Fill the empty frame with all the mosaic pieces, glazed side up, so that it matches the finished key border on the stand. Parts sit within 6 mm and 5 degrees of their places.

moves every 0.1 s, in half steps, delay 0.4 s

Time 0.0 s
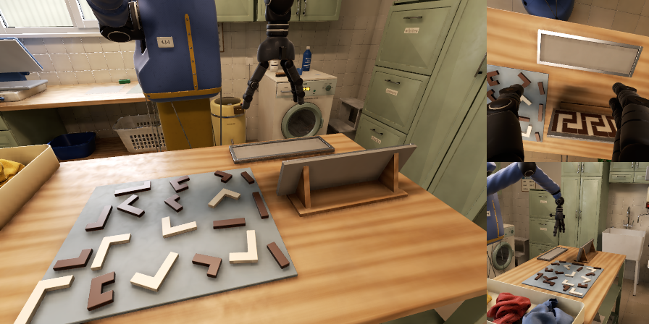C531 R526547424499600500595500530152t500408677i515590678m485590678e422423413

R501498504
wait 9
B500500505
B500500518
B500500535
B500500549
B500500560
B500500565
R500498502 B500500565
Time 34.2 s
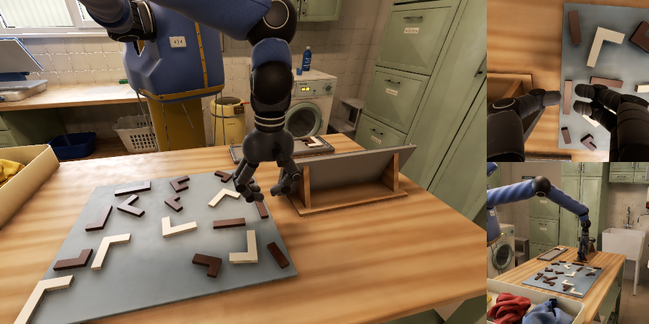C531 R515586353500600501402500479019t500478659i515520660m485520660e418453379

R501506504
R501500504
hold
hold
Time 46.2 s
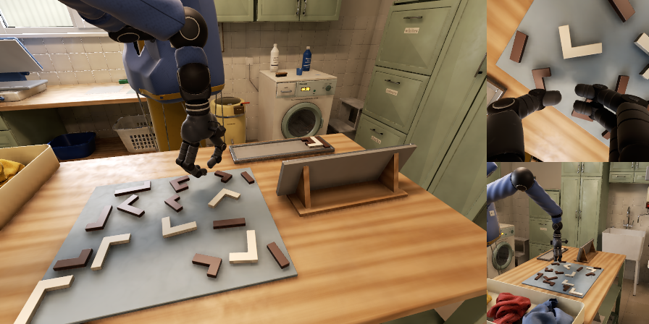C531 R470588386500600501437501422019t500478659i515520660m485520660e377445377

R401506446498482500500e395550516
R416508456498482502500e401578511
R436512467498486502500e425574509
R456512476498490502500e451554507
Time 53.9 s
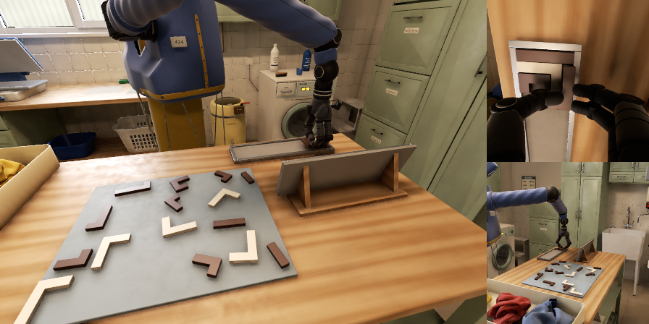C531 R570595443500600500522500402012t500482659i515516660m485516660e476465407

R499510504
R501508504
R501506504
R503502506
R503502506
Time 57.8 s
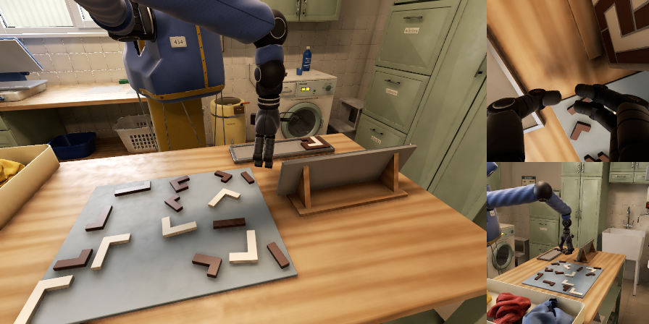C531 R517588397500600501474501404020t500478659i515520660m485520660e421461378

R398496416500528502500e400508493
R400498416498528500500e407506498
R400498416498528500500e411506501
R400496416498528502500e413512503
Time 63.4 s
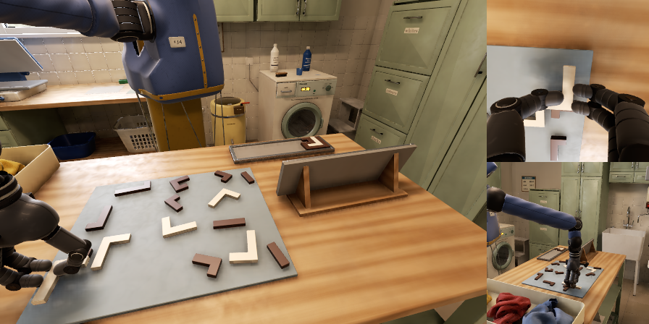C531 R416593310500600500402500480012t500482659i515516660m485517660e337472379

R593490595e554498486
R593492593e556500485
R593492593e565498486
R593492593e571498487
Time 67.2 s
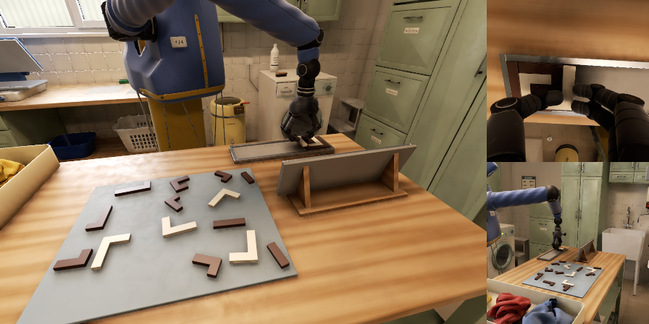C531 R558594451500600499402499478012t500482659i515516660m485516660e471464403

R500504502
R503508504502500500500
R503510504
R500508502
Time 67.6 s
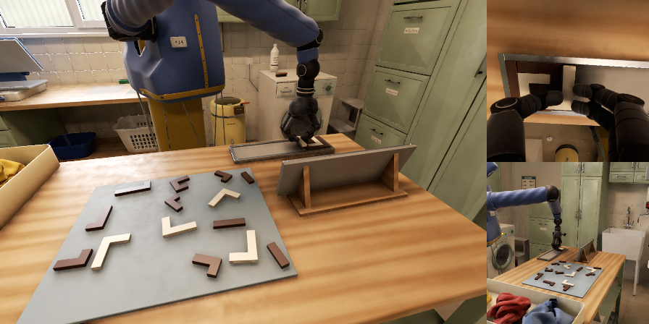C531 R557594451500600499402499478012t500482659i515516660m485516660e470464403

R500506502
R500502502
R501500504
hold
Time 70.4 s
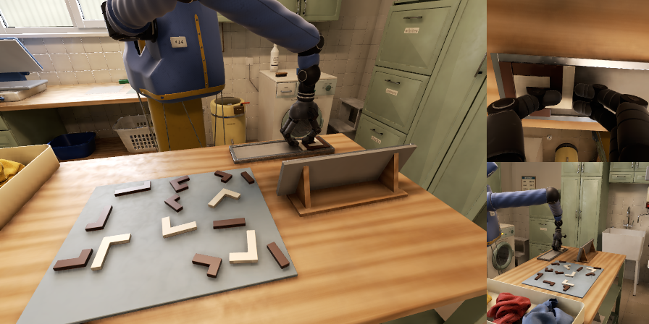C531 R558598451499600501402500478019t500478659i515520660m485520660e471468403

R411474449500554502500
R403478434500564502500e397502437
R401484420500570502500e387502438
R410486410500570502500e394486451
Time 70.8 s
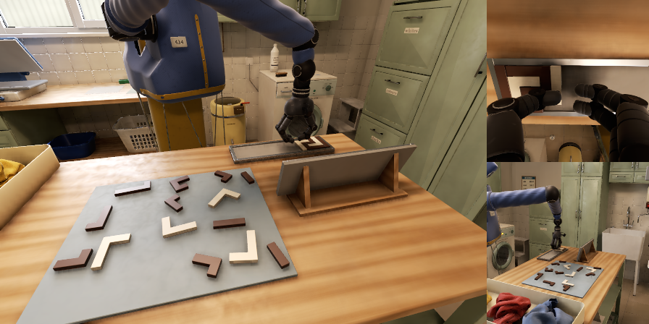C531 R551593448500600501401500487019t500478659i515520660m485520660e466465399

R419490405500570502500e399472463
R428490398500570502500e402484466
R433492393500570502500e404504468
R443492387500570502500e409514471
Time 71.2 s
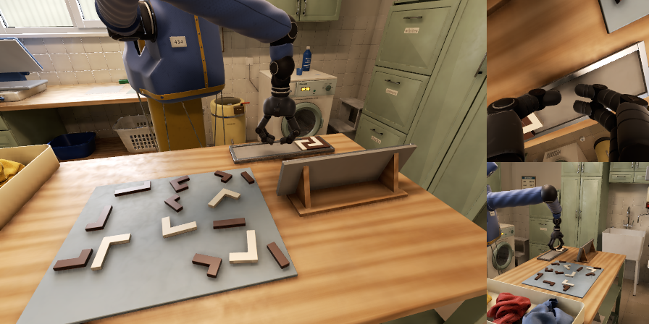C531 R530589433500600501406500534019t500478659i515520660m485520660e443465386

R452494382500570502500e422518477
R459496379498570502500e433518482
R470498379498570502500e450518487
R480498378498570502500
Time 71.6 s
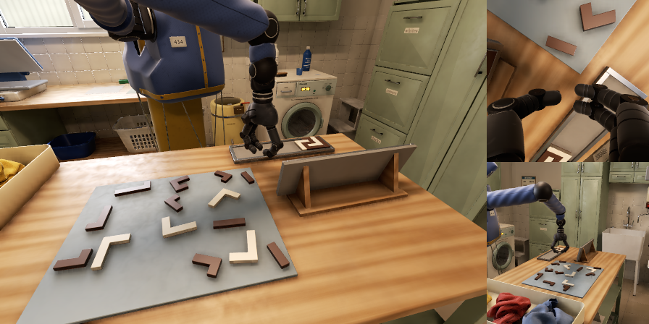C531 R515588410500600502436499577019t500478659i515520660m485520660e421461378

R489500374498570502500e488500498
R497500375496570501500e504492501
R509500375496570501500e518508501
R518504376496570501500e533528501
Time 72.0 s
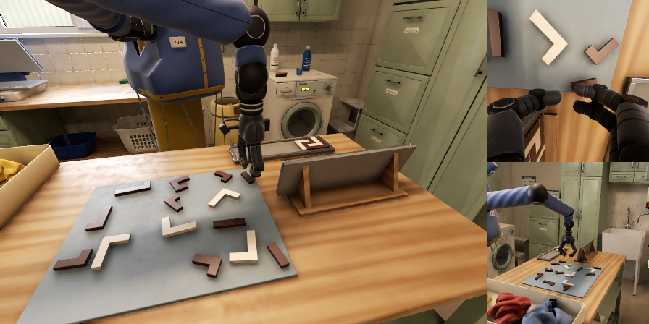C531 R507588383500600502484498599019t500478659i515520660m485520660e406464374

R530506378496570501500e553538504
R539506383496570501500e574542509
R544510402496570501500e583542514
R545512422496566501500e588536519
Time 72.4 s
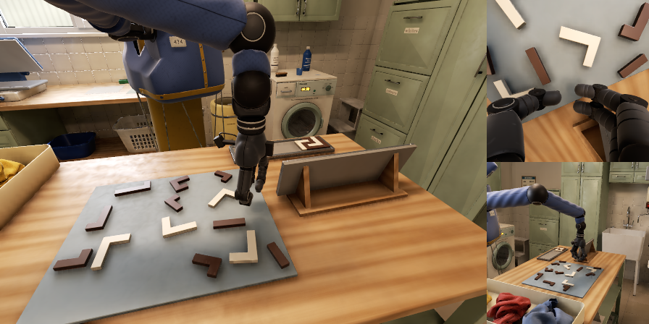C531 R507588355500600502536498593019t500478659i515520660m485520660e405465374

R539512448496552501500e584526522
R531510465496534501500e568520520
R521510481496516501500
R511508492
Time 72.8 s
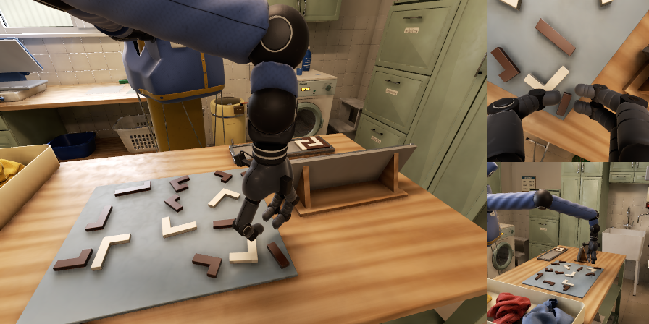C531 R515591331499600501578500562019t500478659i515520660m485520660e418472375

R504504499
R503500504
hold
hold
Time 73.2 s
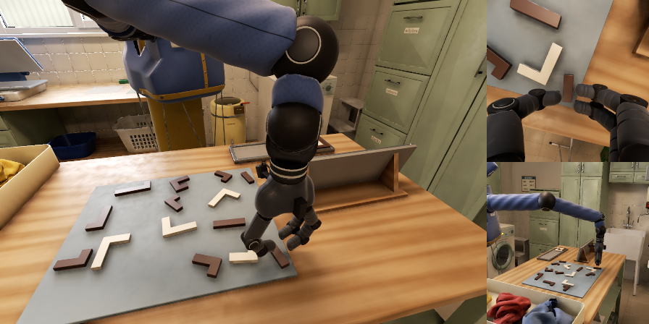C531 R521594323499600500590501544019t500478659i515520660m485520660e431476379

R501496504
hold
R501496504
R501494504
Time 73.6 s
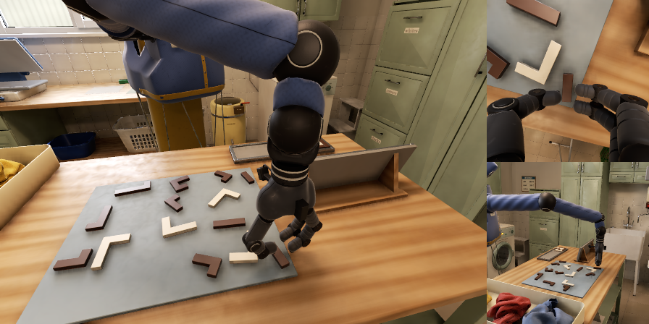C531 R521594323499600500590501544019t500478659i515520660m485520660e432476379

hold
R501496504
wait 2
R498510502
R498524502500502500500
R498526502
R500518502
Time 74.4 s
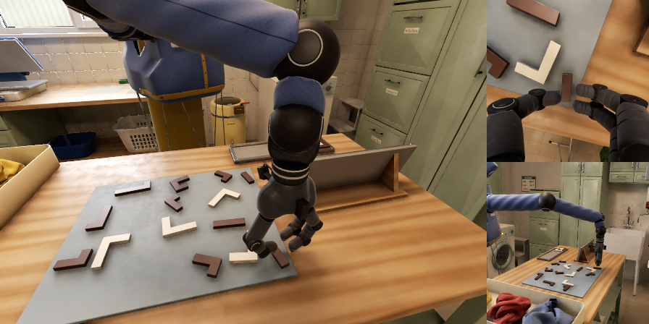C531 R521594323499600500590501544019t500478659i515520660m485520660e432476379

R501510504
R499506504
hold
hold
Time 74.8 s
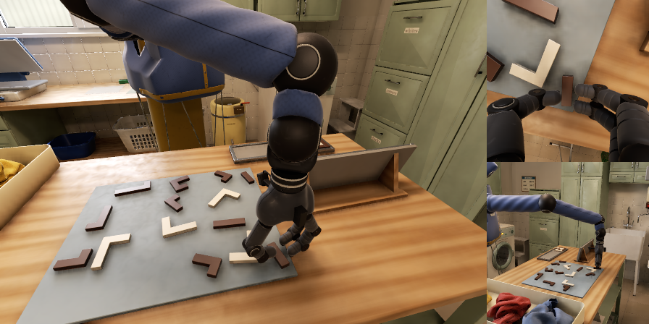C531 R521598323499600500590501543019t500478659i515520660m485520660e432479379

Rt500505500i500495500m500496500
Rt500506500m500495500
Ri500495500m500495500
Rt500499500i500499500m500499500
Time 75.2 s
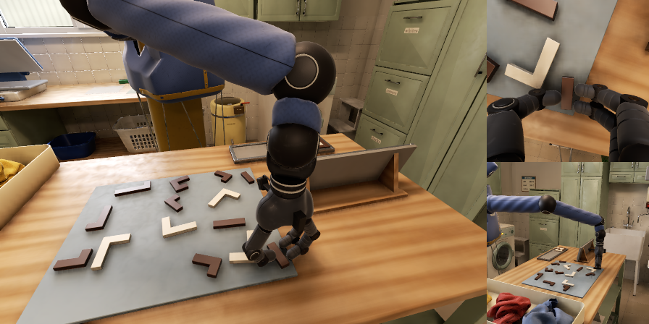C531 R521601323499600500590501543019t500478659i515520660m485520660e432480379

Rt500501498i500498498m500498498
Rt500502498i500497498m500498498
hold
hold
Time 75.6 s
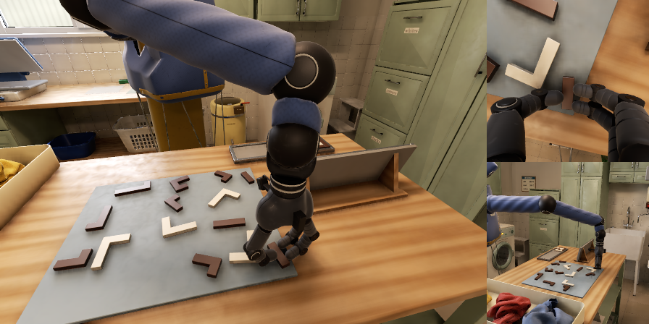C531 R521600323499600500590501543013t500482659i515517661m485517661e432480379

R499492504t500503499
R497484507500498498500
R490476516500490498500t500504498i500497499m500498500
R482470527500484500500i500496499m500497500
R469468547500478500500t500505497i500496498m500497499
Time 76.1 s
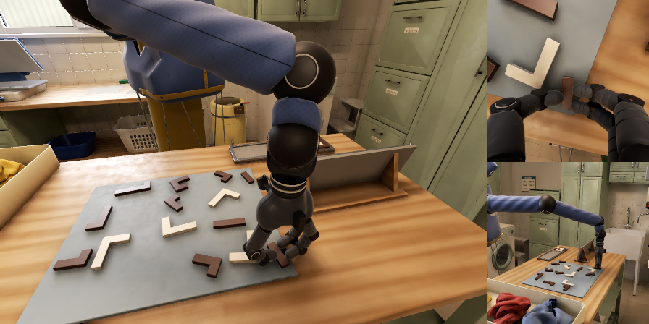C531 R521601323499600500590501543012t500481658i515516660m485516659e432480379

R457468565500474500500i500495498m500496498e439464485
R444472581500472500500
R440474598500470502500
R448480609502468502500
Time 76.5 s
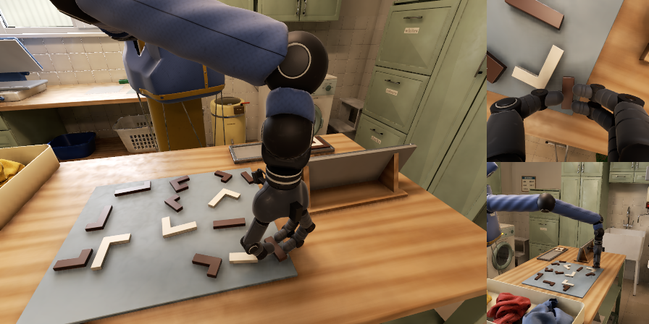C531 R519597326500600500587501549012t500482659i515516660m485516660e427477378

R463482619502466502500e451478495
R482486622502466502500e474478500
R499488626502466502500e496484503
R515490625502466502500e515490504
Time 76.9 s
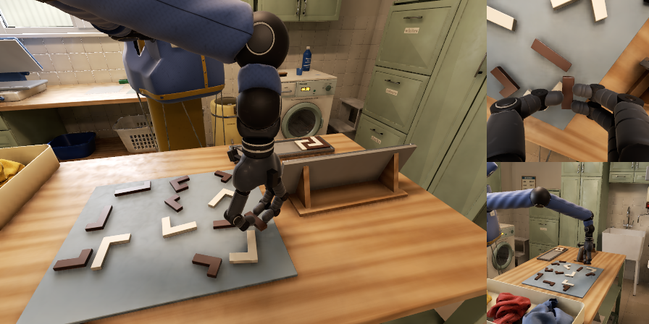C531 R508591342500600498575501566012t500482659i515516660m485516660e409468374

R527490625502466502500e535492507
R535494622502466502500e548494509
R540496619502468500500e556496512
R548496618502468500500
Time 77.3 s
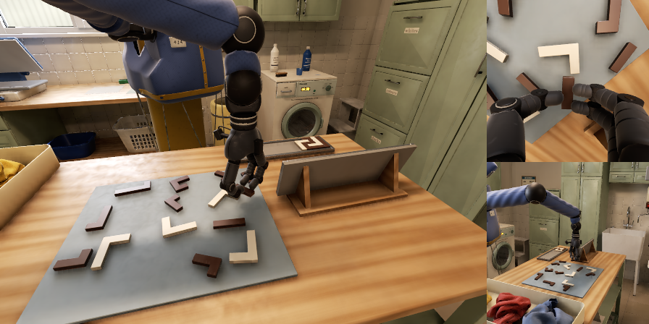C531 R503589368500600498556502583012t500482659i515516660m485516660e402463374

R552496616502470500500
R555498613502470502500
R557498613500468502500e591500529
R561500610500468500500e594498534
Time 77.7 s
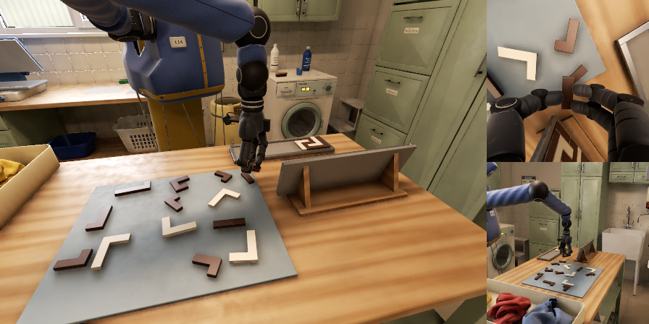C531 R509588394500600499534501594012t500482659i515516660m485516660e411460376

R565500608502468500500e591500537
R568502605502466500500e591504541
R572502604502464498500e594502548
R574504600500472498500
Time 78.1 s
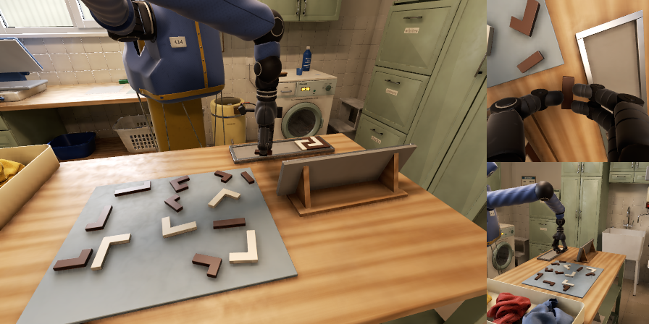C531 R521588418499600499511501599012t500482659i515516660m485516660e429460381

R575506598500484500500
R569512583500494500500
R563514567
R549514545
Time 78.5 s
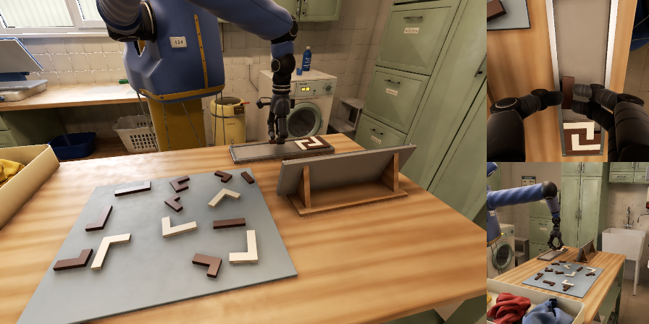C531 R535589440499600499486501599012t500482659i515516660m485516660e450459391

R536514527
R522512515e520508515
R509510509e511506508
R505504503
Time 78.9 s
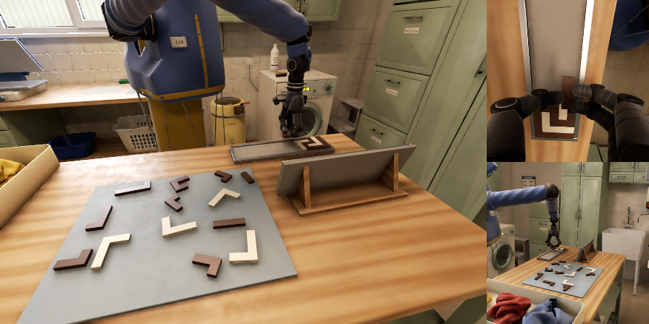C531 R550591458499600499478501598012t500482659i515516660m485516660e469462402

hold
hold
hold
hold
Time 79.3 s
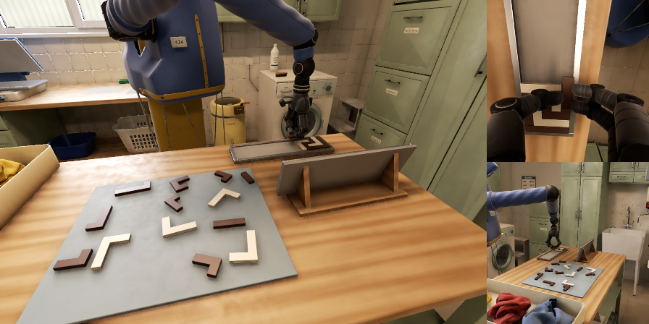C531 R556594462499600499479501598012t500482659i515516660m485516660e474464406

hold
R498498502
R498500502
hold
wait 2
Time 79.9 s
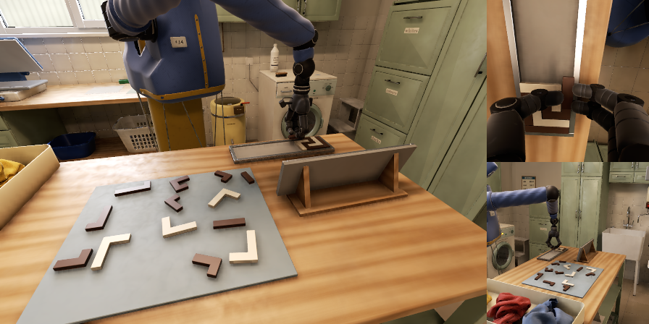C531 R556595462500600499479501598012t500482659i515516660m485516660e474465406

R498500502500498500500
R498504502
R498508502
R500508502
R502506502
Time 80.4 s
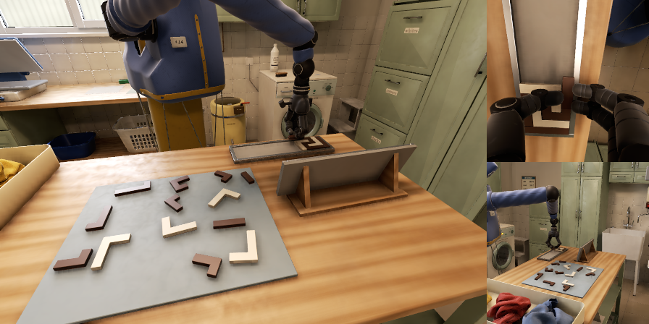C531 R556595461500600499479501598012t500482659i515516660m485516660e474465406

R504504501
R504504501
R502504502
R500502502
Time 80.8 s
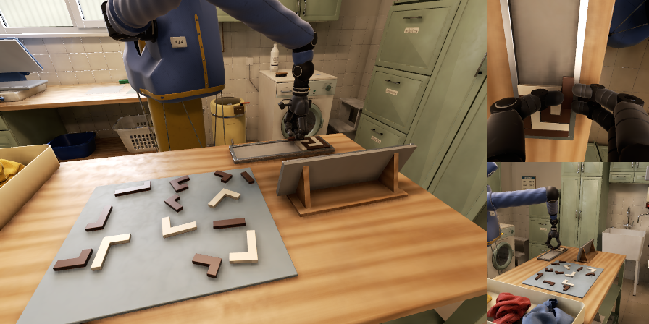C531 R556597461500600499478501597012t500482659i515516660m485516660e474466406

R498500502
hold
hold
Rt500504498i500496498m500497499
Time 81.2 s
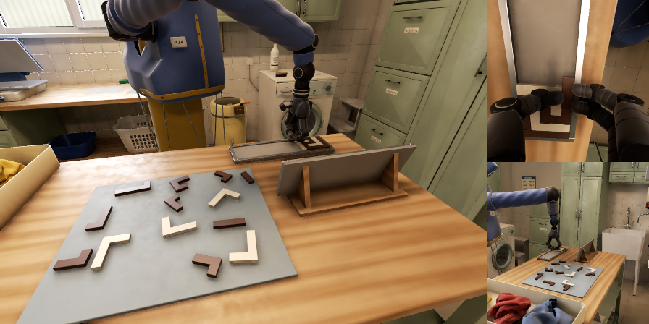C531 R556598461500600499478501597012t500482659i515516660m485516660e475467406

Rt500501499i500499499m500499499
Rt500499500i500501500m500501500
Rt500498500i500502500m500502500
Rt500496500i500504500m500504500
Rt500497500i500504500
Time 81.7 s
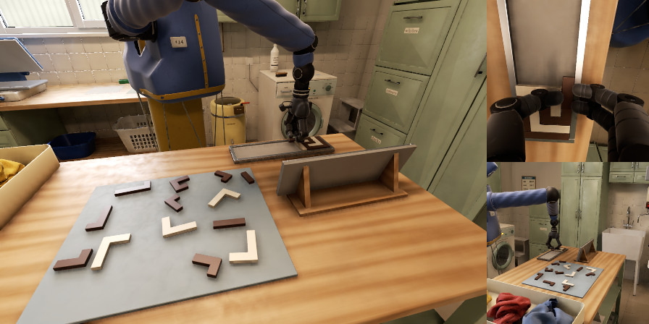C531 R556598461500600499478501597012t500482659i515516660m485516660e474467406

hold
Ri500501500
hold
hold
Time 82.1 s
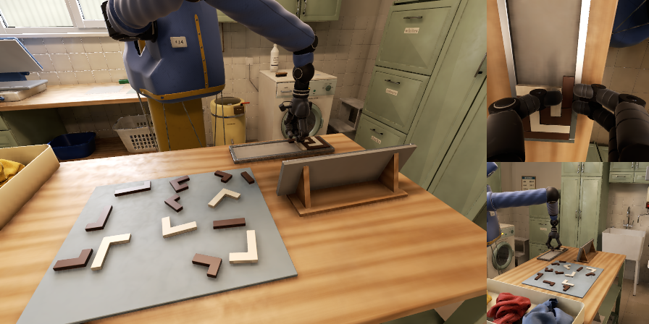C531 R556598461500600499478501597017t500479659i515518660m485518660e474467406

R494484499
R484472490500502500500
R464466473500508500500
R439470457500516500500t500501500
R418474438500524500500e414486440
R404480428500530500500e397486435
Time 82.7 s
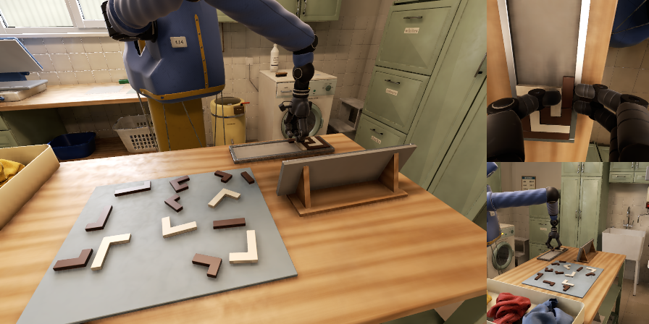C531 R556597461500600499478501597020t500478659i515520660m485520660e474467406

R397484422500532500500e389494436
R398488424500532502500e388500440
R398490424500532502500e385498447
R398492424500532502500e381502451
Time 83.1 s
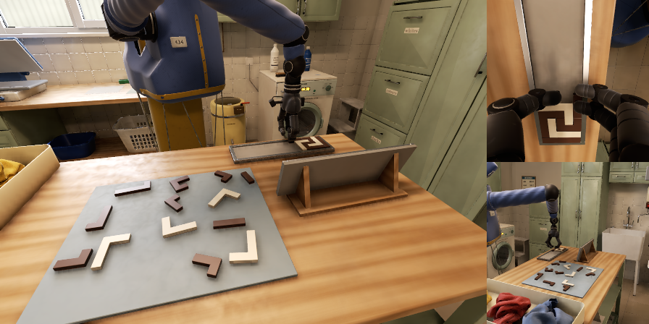C531 R544591452500600499489501599019t500478659i515520660m485520660e460463396

R397494422500532502500e378504458
R397494422500532502500e373502463
R395496423500534502500e374504470
R397494422500534502500e373506477
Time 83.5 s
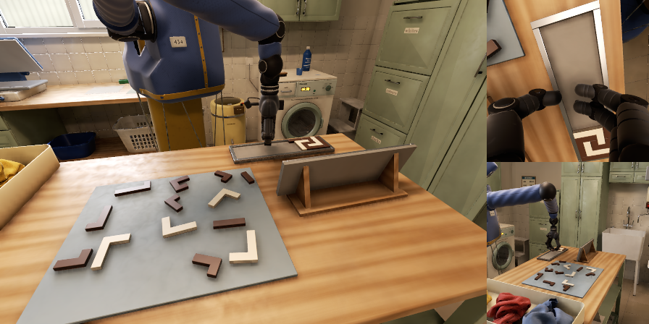C531 R521589434501600499513500599019t500479659i515520660m485520660e435461383

R398496424498532502500e374506483
R397498422498532502500e371512487
R398498424500532500500e374512497
R395498421500532500500e371510503
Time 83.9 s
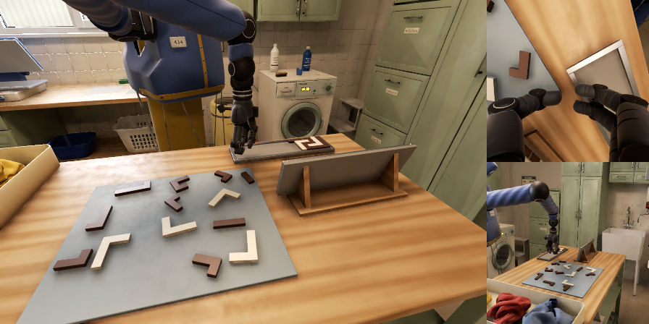C531 R499588417500600500537500593019t500479659i515520660m485520660e408461375

R397496422498532502500e374512507
R397498422498532502500e378516512
R398500424498532502500e385518517
R398500424498532502500e386518521
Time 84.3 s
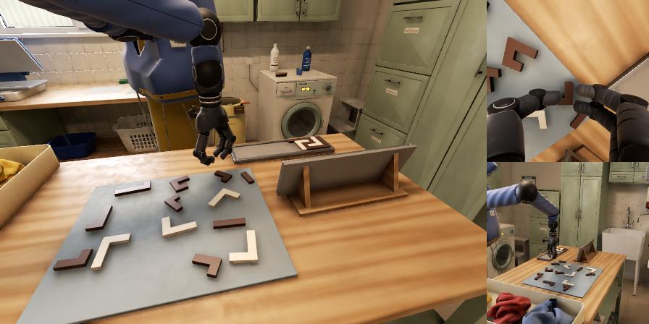C531 R476588400500600500558500581019t500479659i515520660m485520660e379463372

R397500422500532500500e393518528
R397502422500532500500e397522530
R396504425498532502500e407524530
R400504426498532502500e418520531
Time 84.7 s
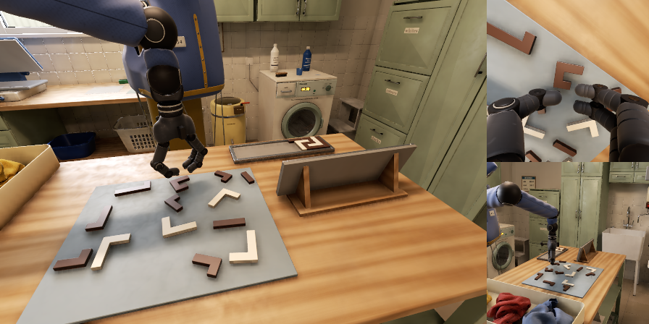C531 R454588383500600500576500565019t500479659i515520660m485520660e353465375

R411508435498532502500e431520529
R425508445498532500500e445520524
R445512460498526502500
R462512473498516502500
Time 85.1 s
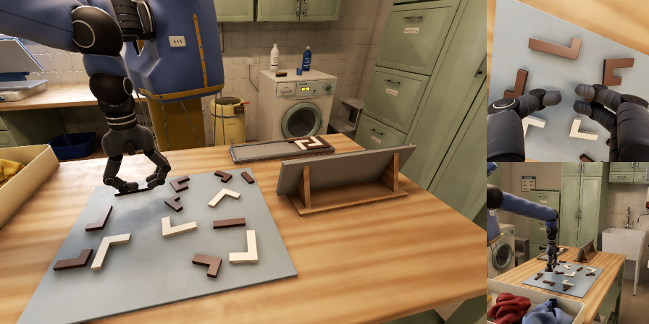C531 R432589365500600501589499545019t500479659i515520660m485520660e330469382

R480512485
R491510493498502500500
hold
hold
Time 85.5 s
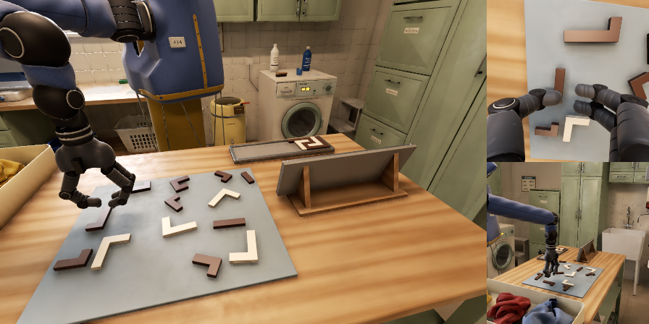C531 R415591353500600501597500524019t500479659i515520660m485520660e318473387

hold
hold
hold
R502496502
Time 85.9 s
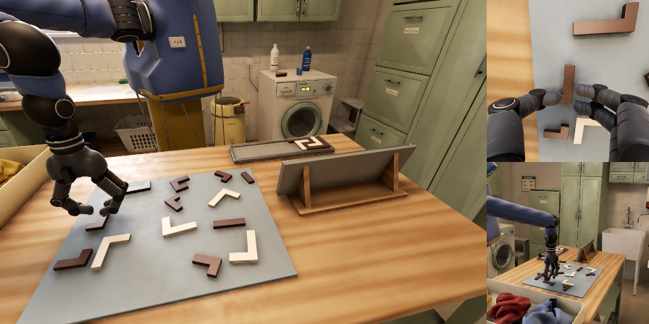C531 R412594350500600500598500521019t500479659i515520660m485520660e316475388

hold
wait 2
R501510504500502500500
R501524504
R500526502
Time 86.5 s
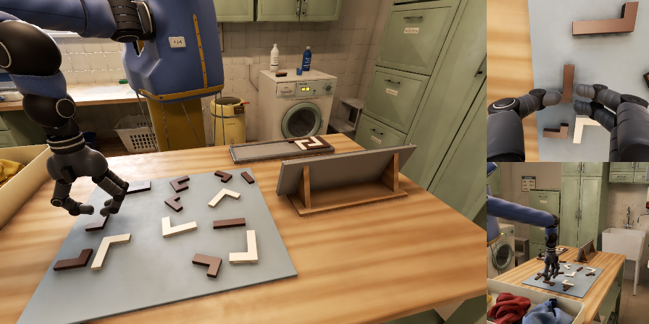C531 R412594350500600500598500521019t500479659i515520660m485520660e316474388

R500518502
R500510502
R501506504
hold
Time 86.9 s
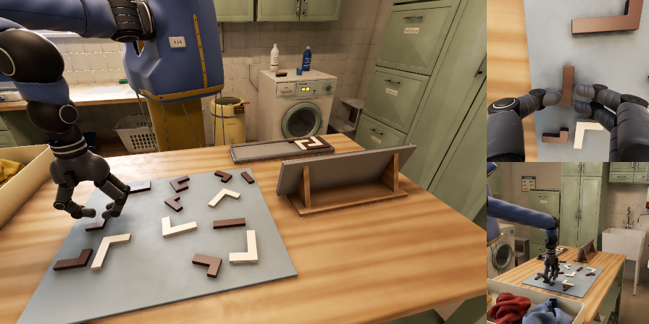C531 R412598351500600500598500520019t500479659i515520660m485520660e317476387

hold
Rt500504500i500495500m500496500
Rt500505500m500495500
Ri500495500m500495500
